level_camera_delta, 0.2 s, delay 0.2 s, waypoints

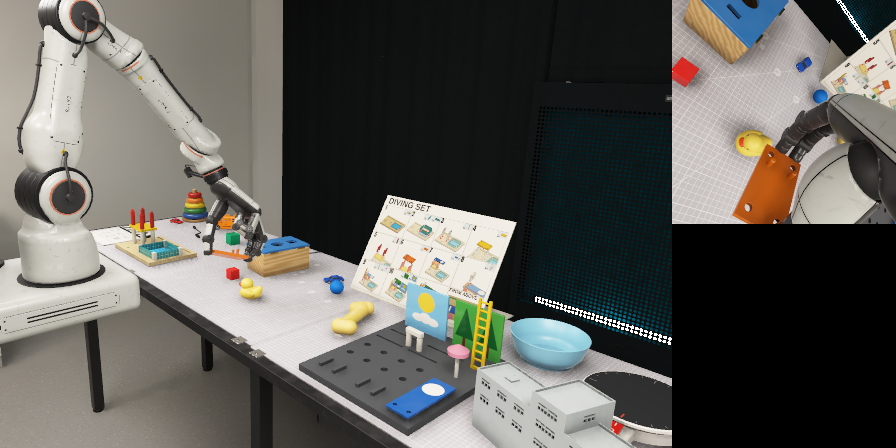R -267 443 1390, -9 92 -38, 83 28 48, 91, tips 21 5 177, 34 117 178, 9 117 178, -14 60 80, -31 60 73. Base. Camera 587, 1 25 97, 100 -3 0

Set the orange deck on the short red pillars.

R440490580508468512485t502517500i499493499m500492499r500499501l501500501 B500501500
